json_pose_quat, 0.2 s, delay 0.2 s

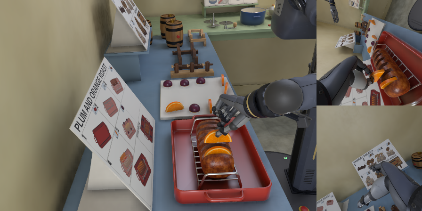R 480 -179 430, 42 84 -35, 90 -43 5, 96, tips 15 -12 123, 21 106 124, 4 106 125, -13 107 122, -28 104 102. L 370 599 140, 59 2 -80, -14 99 -8, 0, tips 15 -37 124, 17 -55 126, 6 -44 65, -10 -42 57, -21 -41 52. Base. Camera 412 1250 591, 15 -86 -50, -99 -14 -6
{"right": {"position": [0.480, -0.179, 0.430], "rotation": [0.286, -0.687, -0.450, -0.493], "gripper": 0.096, "thumb": [0.015, -0.012, 0.123], "index": [0.021, 0.106, 0.124], "middle": [0.004, 0.106, 0.125], "ring": [-0.013, 0.107, 0.122], "little": [-0.028, 0.104, 0.102]}, "left": {"position": [0.370, 0.599, 0.140], "rotation": [0.313, -0.079, 0.946, -0.018], "gripper": 0.000, "thumb": [0.015, -0.037, 0.124], "index": [0.017, -0.055, 0.126], "middle": [0.006, -0.044, 0.065], "ring": [-0.010, -0.042, 0.057], "little": [-0.021, -0.041, 0.052]}, "base": [0.000, 0.000, 0.000]}

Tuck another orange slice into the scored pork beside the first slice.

{"right": {"position": [0.480, -0.179, 0.429]}, "left": {"position": [0.371, 0.599, 0.138], "rotation": [0.311, -0.080, 0.947, -0.018], "thumb": [0.016, -0.045, 0.122], "index": [0.018, -0.046, 0.123], "little": [-0.021, -0.040, 0.053]}}
